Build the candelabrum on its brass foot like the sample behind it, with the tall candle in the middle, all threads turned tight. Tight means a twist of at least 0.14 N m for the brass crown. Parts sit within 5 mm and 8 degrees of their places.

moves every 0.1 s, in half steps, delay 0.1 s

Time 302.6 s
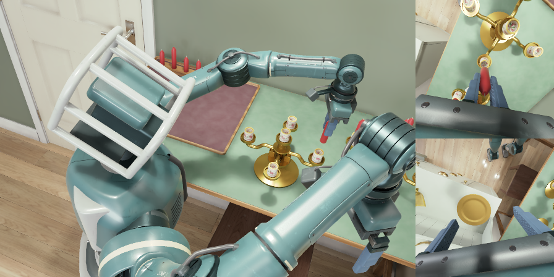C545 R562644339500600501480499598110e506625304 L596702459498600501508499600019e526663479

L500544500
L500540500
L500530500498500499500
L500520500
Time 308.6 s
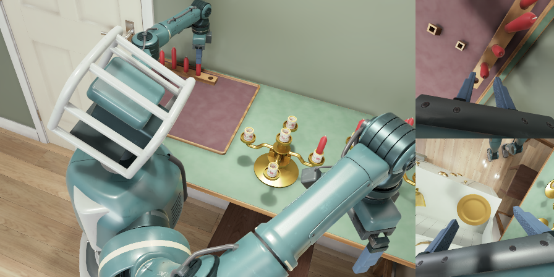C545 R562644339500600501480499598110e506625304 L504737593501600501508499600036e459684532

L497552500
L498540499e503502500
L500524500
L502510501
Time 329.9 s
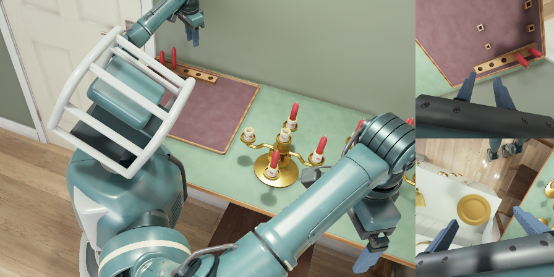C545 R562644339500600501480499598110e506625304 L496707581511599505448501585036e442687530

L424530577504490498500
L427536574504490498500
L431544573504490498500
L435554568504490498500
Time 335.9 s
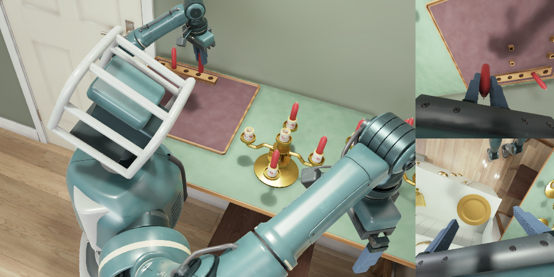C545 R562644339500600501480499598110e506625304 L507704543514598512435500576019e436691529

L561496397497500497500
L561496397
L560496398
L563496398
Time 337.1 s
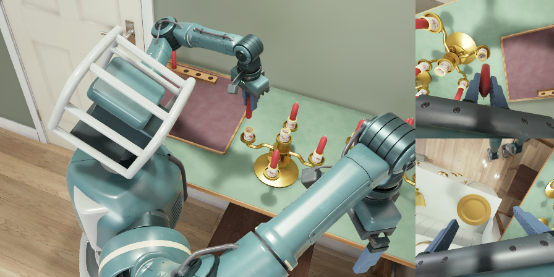C545 R562644339500600501480499598110e506625304 L543702484515598510436502577019e479667526

L503500497
hold
hold
hold
hold
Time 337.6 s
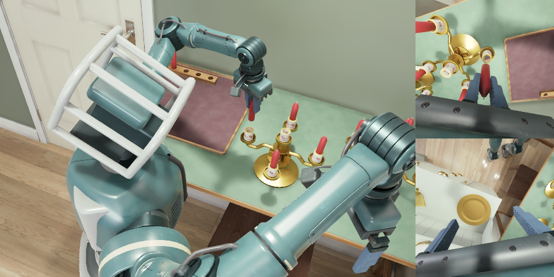C545 R562644339500600501480499598110e506625304 L544702482516598510436503576019e481666525

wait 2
L499510502
L499520502
L500534500
L500542500
L500540500e493508505
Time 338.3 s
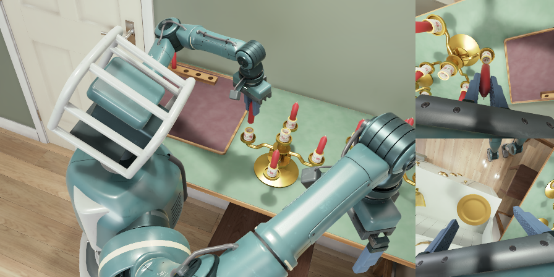C545 R562644339500600501480499598110e506625304 L544704482516598510436503577019e481668526

L500530500
L500520500
L498518499
L500520500
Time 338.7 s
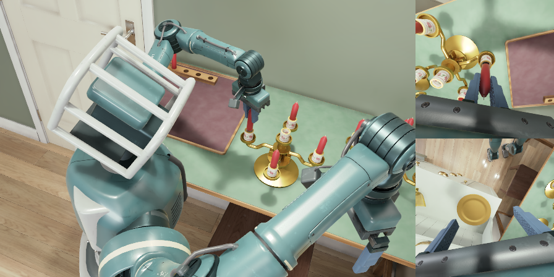C545 R562644339500600501480499598110e506625304 L544712482516598510436502577019e480670526

L500522500
L501522498
L501518498
L501512498
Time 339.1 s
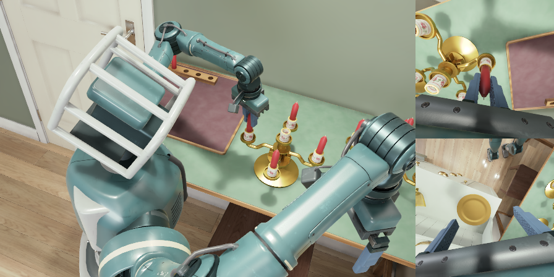C545 R562644339500600501480499598110e506625304 L544717482516598510436503576019e480671527

hold
hold
L502502501500500500514
hold
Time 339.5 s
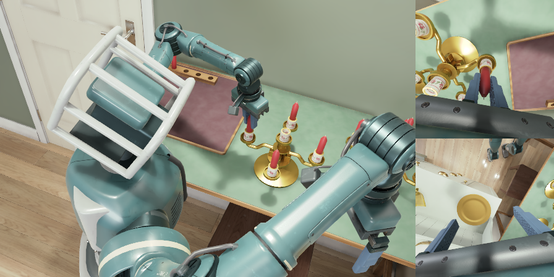C545 R562644339500600501480499598110e506625304 L545718482516598510436503576019e480672527

hold
L500500500
L500492500
L500478500
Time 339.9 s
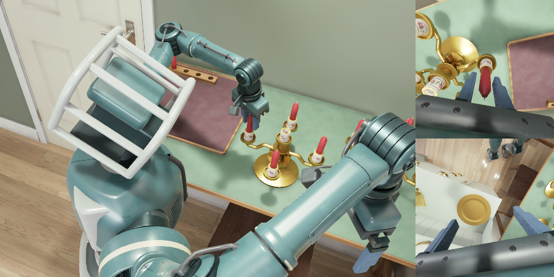C545 R562644339500600501480499598110e506625304 L545718482516598510436503576033e480672527

L500454500
L499428502
L490418521
L474428551
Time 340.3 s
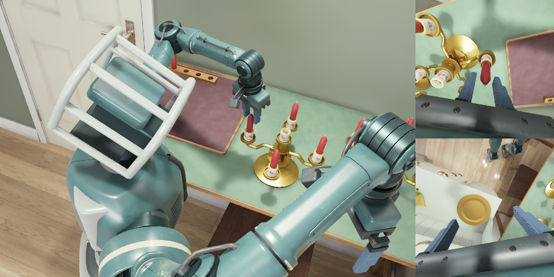C545 R562644339500600501480499598110e506625304 L545709482516598510436503576033e480669526

L457454579500500500503
L448480596e421528524
L447500600e416532520
L448512598
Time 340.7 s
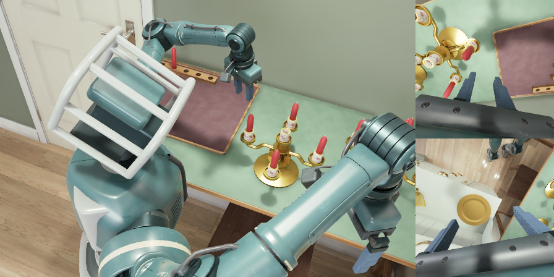C545 R562644339500600501480499598110e506625304 L537699496516598510436503577036e469671529

L448518598502500501500
L447522600
L448522598
L448522598
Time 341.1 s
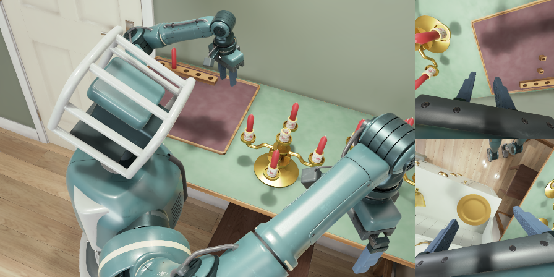C545 R562644339500600501480499598110e506625304 L526702517516598510436502577036e452681531

L448522598
L448522598
L448522598502500501500
L450522597
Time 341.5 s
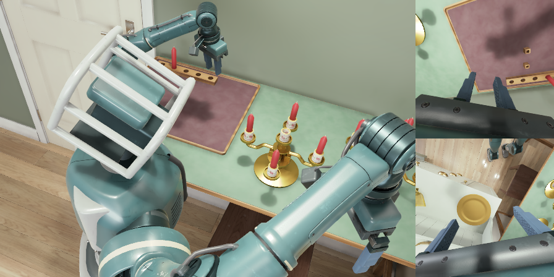C545 R562644339500600501480499598110e506625304 L515706538516598510436502577036e440688530

L450522597e475522492
L448522598502500501500e480520493
L448522598e484514494
L448522598e491502498
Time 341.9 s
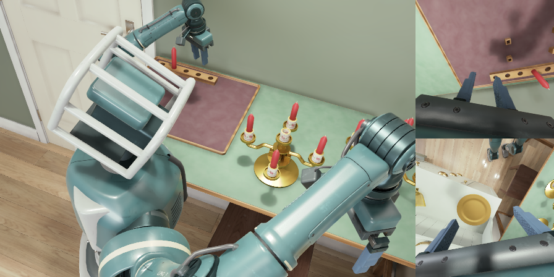C545 R562644339500600501480499598110e506625304 L504711558515598511436502577036e434693528

L448522598e496500499
L450522600502498501500e506494502
L450522600e514492505
L450522600
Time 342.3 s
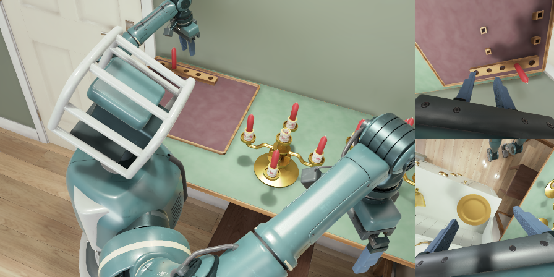C545 R562644339500600501480499598110e506625304 L494715576515598510436502577036e433693528

L454524595
L458526588
L466528569
L480526544
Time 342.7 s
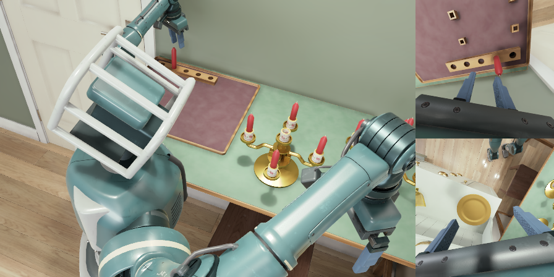C545 R562644339500600501480499598110e506625304 L483720596515598510435502576036e439689530

L494518522
L501508508
hold
L500498500502500501500
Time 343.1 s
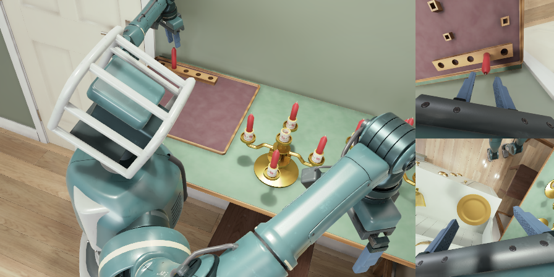C545 R562644339500600501480499598110e506625304 L479725604514598511435501576036e442687530

hold
L500500500
L500506500
L500516500
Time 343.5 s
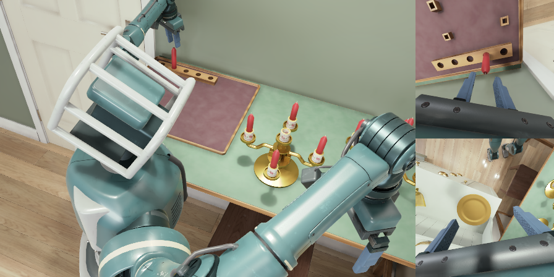C545 R562644339500600501480499598110e506625304 L479725604514598512435500576036e442687530

L500534500
L500554500
L500566500
L500570500
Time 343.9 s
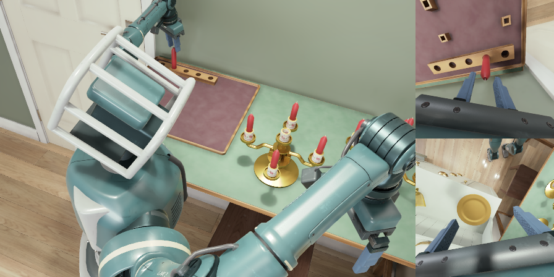C545 R562644339500600501480499598110e506625304 L479732604514598512435500576036e440689530

L500560500
L498542499
L498524499
hold
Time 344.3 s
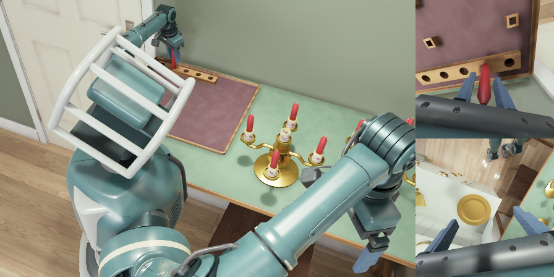C545 R562644339500600501480499598110e506625304 L479744604514598512435500576036e439690530

hold
hold
L500500500500500500479
hold
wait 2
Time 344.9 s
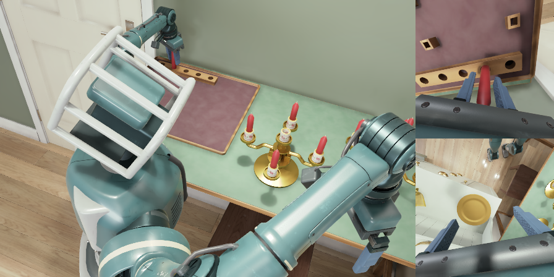C545 R562644339500600501480499598110e506625304 L479745604514598512435500576036e439690530

hold
hold
hold
hold
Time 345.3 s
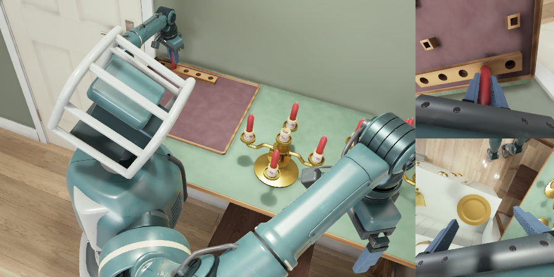C545 R562644339500600501480499598110e506625304 L479745604514598512435500576019e439690530

L502492501500500500495
L502480501
L501464498
L503452497
L514446481
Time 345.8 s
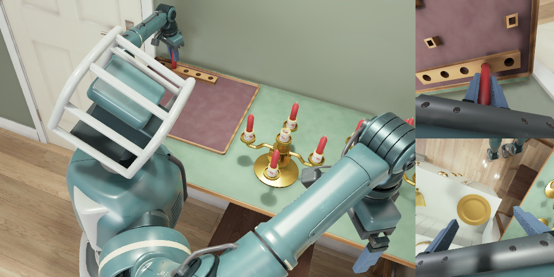C545 R562644339500600501480499598110e506625304 L479741604514598512435500576019e439689530

L532442454500502500500e480514493
L546446429500504500500
L555454416500506500500
L561464410
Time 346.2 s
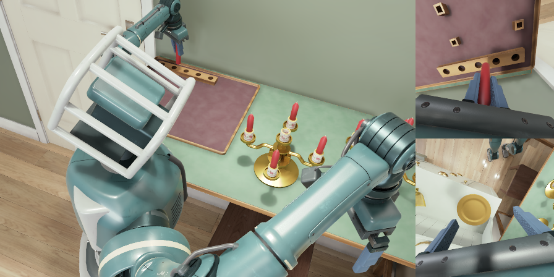C545 R562644339500600501480499598110e506625304 L485730596514598512436500577019e435692529

L562470408497506500500
L563472406497506500500
L563470406498506499500
L563470406498506499500
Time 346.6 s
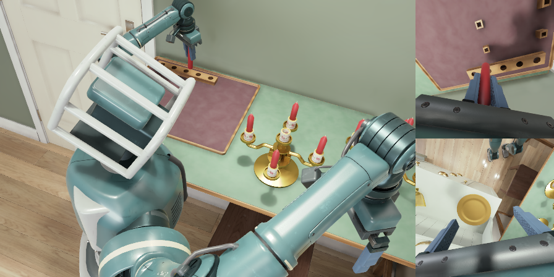C545 R562644339500600501480499598110e506625304 L498723577514598512439500579019e432692528

L565470405497506500500
L563470406499506502500
L563470406
L562470408498506499500
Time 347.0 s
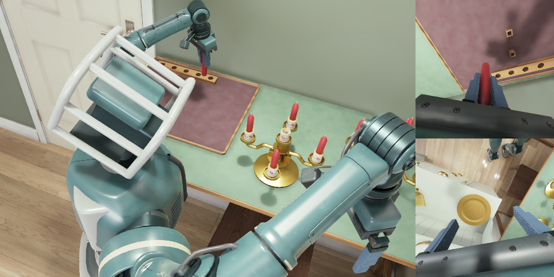C545 R562644339500600501480499598110e506625304 L511716558515598511442500582019e436690529

L562468408498506499500
L562468408498506499500
L562468408500506500500
L562470408499506502500e565464501
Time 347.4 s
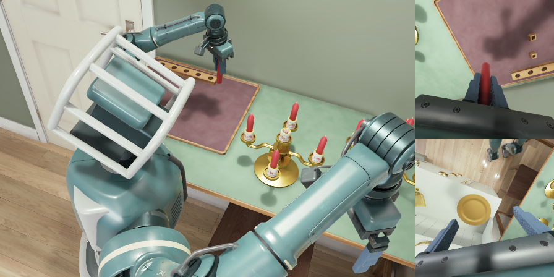C545 R562644339500600501480499598110e506625304 L524710539515598510445500584019e446685531

L562470408499506502500e568456498
L563466409498504499500
L562468408498504499500
L562468408500506500500
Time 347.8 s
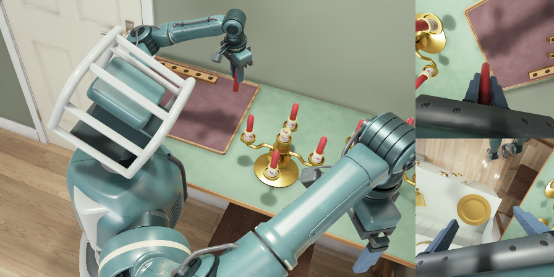C545 R562644339500600501480499598110e506625304 L535704522515598509448500586019e460677531

L562470408500506500500
L563470409498506499500e576456471
L562468408498506499500
L562466408
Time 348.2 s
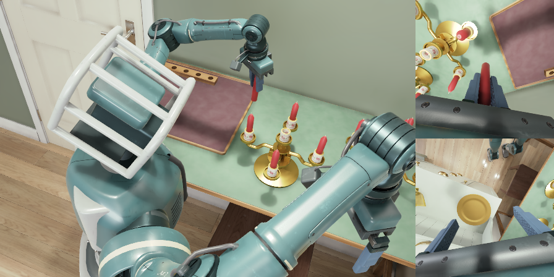C545 R562644339500600501480499598110e506625304 L550697500515598508452500588019e478668527

L562468408501506498500
L559474411
L557480417498506499500e566468443
L546490432
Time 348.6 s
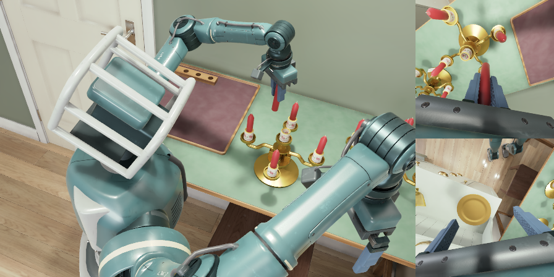C545 R562644339500600501480499598110e506625304 L562691483516598508455500589019e495660516

L531502455
L514510478500502500500
L505508494
hold
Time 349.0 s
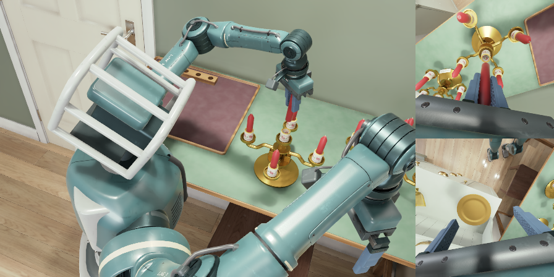C545 R562644338500600501480499598110e506625304 L570690471516598507457501590019e503657509

hold
hold
L500510500
L498522499
L497536500
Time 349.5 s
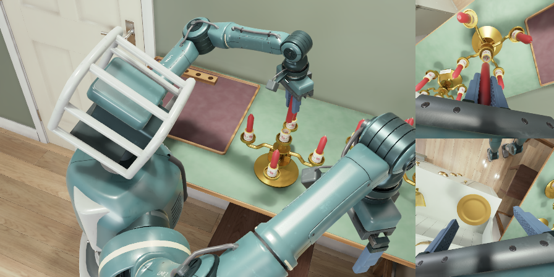C545 R562644339500600501480499598110e506625304 L571691471516598507458501591019e503658509

L499542502
L500538500
L500528500
L500522500
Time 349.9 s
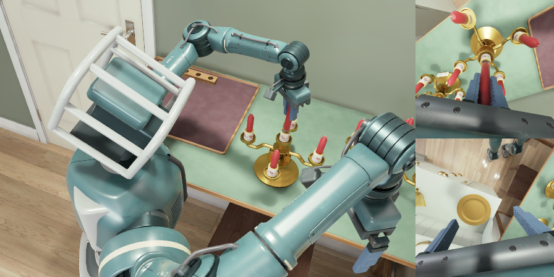C545 R562644339500600501480499598110e506625304 L570699471516598507458500591019e503661511

L500522500
L500524500
L500524500
L500514500
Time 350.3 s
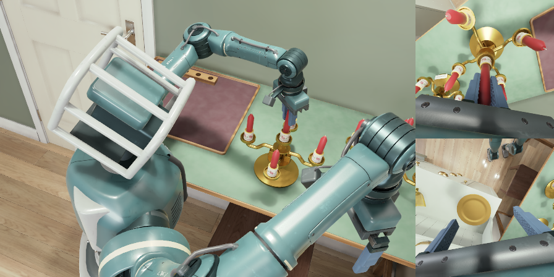C545 R562644339500600501480499598110e506625304 L570704471516598507457500590019e503663512

hold
hold
L500500500500500500515
hold
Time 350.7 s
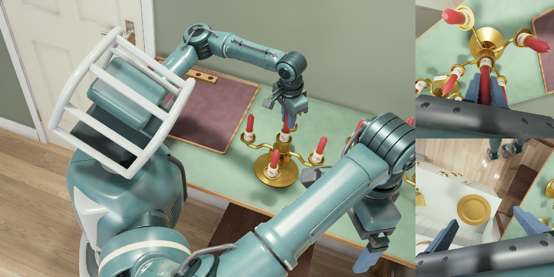C545 R562644339500600501480499598110e506625304 L570706471516598507457501591019e503664513

hold
hold
L500498500
L500488500
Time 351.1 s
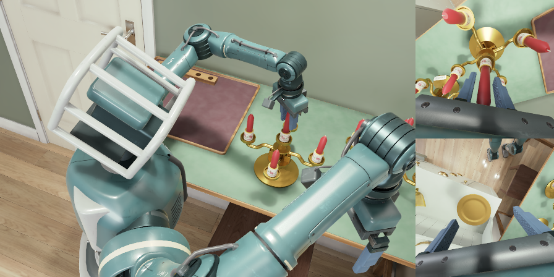C545 R562644339500600501480499598110e506625304 L570706471516598507457501591034e503664513

L500472500
L500444500e498472490
L498420499e498460485
L495402503e495456482
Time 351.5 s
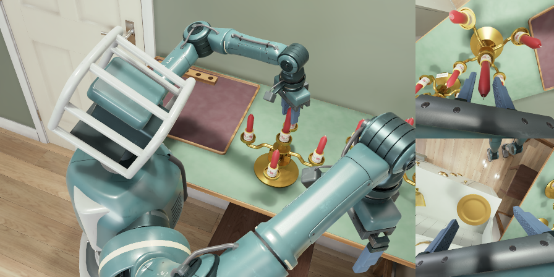C545 R562644339500600501480499598110e506625304 L570697471516598507458501591034e503662512

L485400508500500500536
L462412522
L439434537e445468524
L420462549e425482540
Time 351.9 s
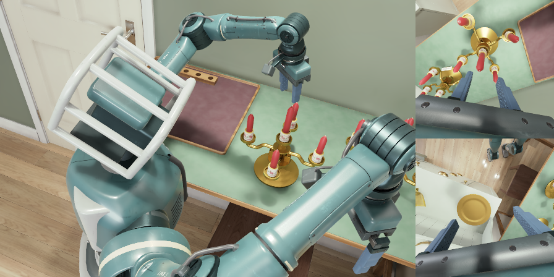C545 R562644338500600501480499598110e506625304 L565678474516598507458501591052e500654509

L410486554e414498550
L409506556e411514553
L409514556e413528551
L407520554e417542547
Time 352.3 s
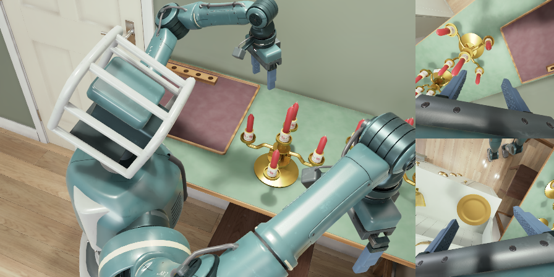C545 R562644339500600501480499598110e506624304 L549675483517598507457501591070e483652519

L409520553
L417524549
L428528543
L451528529
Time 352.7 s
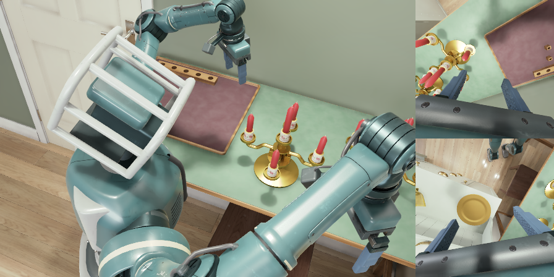C545 R562644339500600501480499598110e506625304 L528681495517598507457501590070e466662527

L473524516
L490514505
hold
hold
